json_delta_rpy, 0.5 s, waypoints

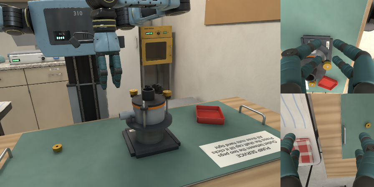R 470 -234 242, 0 0 -100, 0 100 0, 112, tips 19 -66 131, 19 66 131, -19 66 131, -19 -66 131. L 464 140 189, 1 -1 -100, -99 -14 -1, 19, tips 19 18 131, 19 -18 131, -19 -18 131, -19 18 131. Base. Camera 966 146 322, -93 15 -33, 17 98 -4

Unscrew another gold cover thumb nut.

{"right": {"position": {"x": 0.1, "y": 0.4, "z": 0.0}}, "left": {"position": {"x": -10.3, "y": 66.6, "z": 0.0}, "rotation": {"roll": 0.6, "pitch": 0.7, "yaw": -44.7}, "thumb": {"thumb_x": 0.0, "thumb_y": 0.7, "thumb_z": 0.0}, "index": {"index_x": 0.0, "index_y": -0.3, "index_z": 0.1}, "middle": {"middle_x": 0.0, "middle_y": 0.1, "middle_z": 0.1}, "ring": {"ring_x": 0.0, "ring_y": 0.6, "ring_z": 0.4}}, "base": {"forward": -0.2, "left": 0.0, "turn_left": 0.0}}
